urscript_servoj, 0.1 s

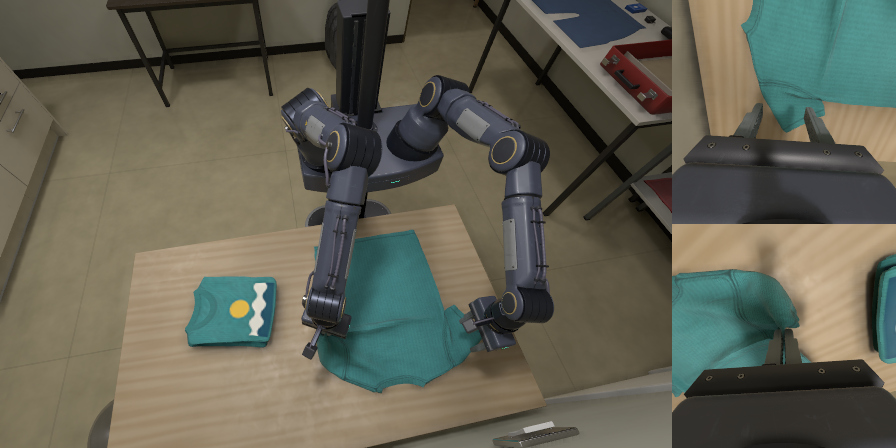R joints -20 69 -49 72 32 52 6, 585 -236 81, -1 0 -100, -49 -87 0, 3. L joints -3 73 6 40 -19 70 -78, 671 114 125, -1 -14 -99, -100 0 1, 60. Torso joints 579. Base. Camera 803 -265 969, -51 11 -85, 19 98 1
servoj([-0.3489, 1.2072, -0.8515, 1.2589, 0.5608, 0.9061, 0.1089]) # right
rq_move(247) # right
servoj([-0.0521, 1.2726, 0.1003, 0.6951, -0.3237, 1.2139, -1.3695]) # left
rq_move(117) # left
set_torso([0.579])
set_base([0.000, 0.000, 0.0000])

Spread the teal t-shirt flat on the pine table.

servoj([-0.3378, 1.2136, -0.8480, 1.2520, 0.5615, 0.9022, 0.1046]) # right
rq_move(255) # right
